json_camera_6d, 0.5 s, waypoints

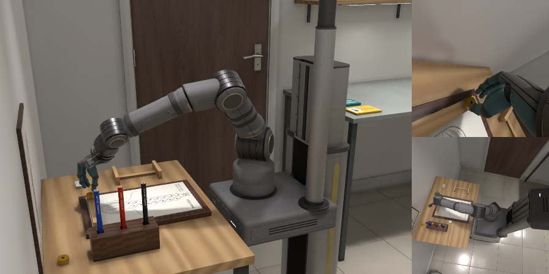R -332 140 1283, -3 93 37, -78 -25 57, 22, tips 12 22 104, 17 58 105, 4 57 105. Base. Camera 613, -1 -95 -32
{"arm": {"position": [-0.332, 0.140, 1.283], "rotation": [-0.627, 0.273, -0.730, -0.779, -0.252, 0.574], "gripper": 0.022, "thumb": [0.012, 0.022, 0.104], "index": [0.017, 0.058, 0.105], "middle": [0.004, 0.057, 0.105]}, "base": [0.000, 0.000, 0.000]}

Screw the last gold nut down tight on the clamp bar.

{"arm": {"position": [-0.312, 0.165, 1.178], "rotation": [0.221, 0.419, -0.881, -0.973, 0.028, -0.231], "gripper": 0.036, "thumb": [0.013, 0.015, 0.105], "index": [0.018, 0.063, 0.105], "middle": [0.004, 0.064, 0.105]}, "base": [0.000, 0.000, 0.000]}
